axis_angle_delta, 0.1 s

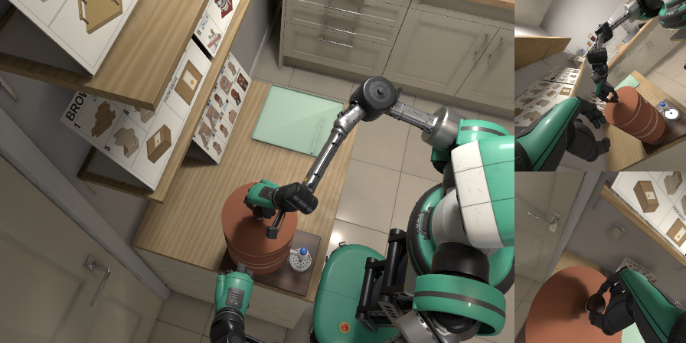R 507 62 393, 1 0 -100, 96 -27 1, 18, tips 16 24 124, 17 69 125, 7 45 63, -10 43 56, -22 42 51. L 485 298 520, 19 -25 -95, -4 97 -26, 24, tips 15 -27 124, 23 -67 125, 6 -66 125, -10 -40 66, -22 -40 59. Base. Camera 382 484 1556, 13 -42 -90, -96 -29 0

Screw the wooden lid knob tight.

right position: 0.0 -0.1 0.0; rotation: -0.12 0.14 0.98 3.5; gripper: 0.4; thumb: 0.1 0.5 -0.1; index: 0.0 -0.3 -0.1; middle: 0.0 0.0 0.1; ring: 0.0 -0.1 0.0; little: 0.1 -0.1 0.1
left position: 0.0 0.0 0.0; gripper: 2.4; thumb: 0.0 -0.1 0.0; index: 0.0 0.0 0.0; middle: 0.0 0.0 0.0; ring: 0.0 0.0 0.0; little: 0.1 0.0 -0.1
base: 0.0 0.0 0.0
